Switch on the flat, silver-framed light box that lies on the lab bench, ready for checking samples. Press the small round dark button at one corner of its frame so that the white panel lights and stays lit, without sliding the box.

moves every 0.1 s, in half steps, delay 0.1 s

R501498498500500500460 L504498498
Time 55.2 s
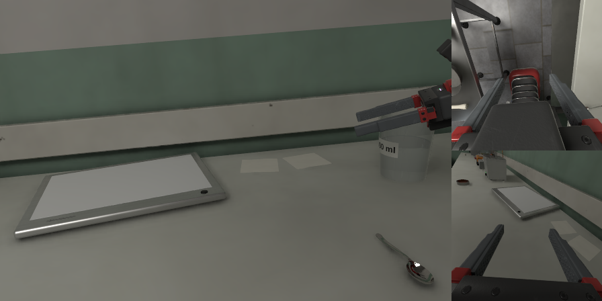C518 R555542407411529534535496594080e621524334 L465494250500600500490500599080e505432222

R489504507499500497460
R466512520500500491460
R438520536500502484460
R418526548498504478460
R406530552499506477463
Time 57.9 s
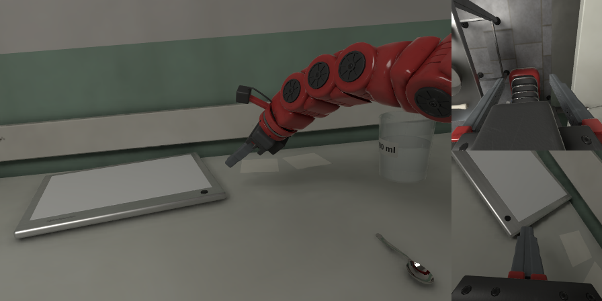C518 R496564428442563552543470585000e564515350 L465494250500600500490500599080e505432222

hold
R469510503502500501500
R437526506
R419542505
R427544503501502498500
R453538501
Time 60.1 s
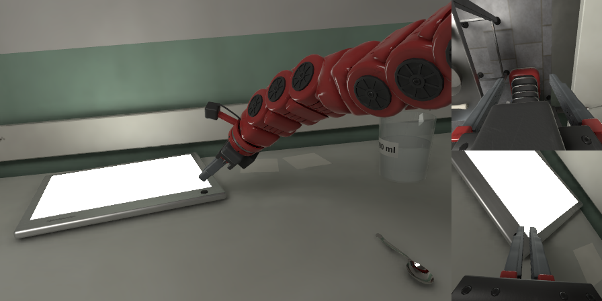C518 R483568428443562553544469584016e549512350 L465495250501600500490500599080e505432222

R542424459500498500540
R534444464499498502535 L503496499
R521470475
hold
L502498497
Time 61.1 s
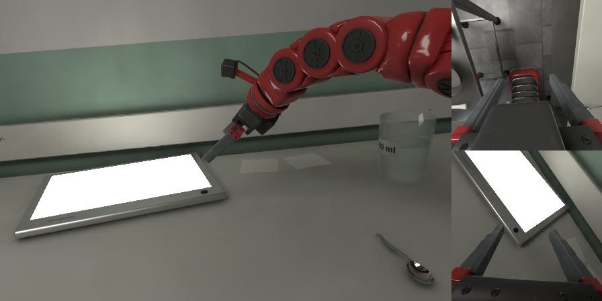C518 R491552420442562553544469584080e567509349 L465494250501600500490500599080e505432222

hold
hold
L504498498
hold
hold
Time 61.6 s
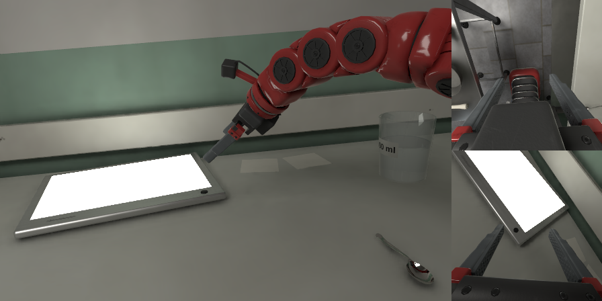C518 R491552420442562553544469584080e567509349 L465494250501600500490500599080e505432222

hold
hold
hold
hold
hold
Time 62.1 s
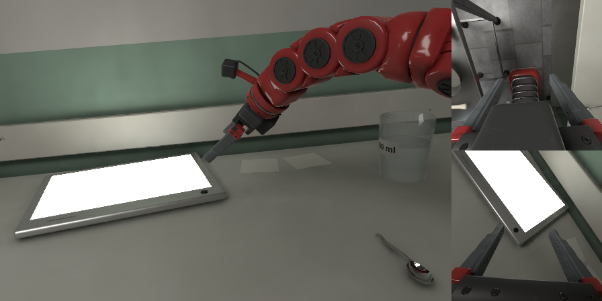C518 R491552420442562553544469584080e567509349 L465494250501600500490500599080e505432222

done
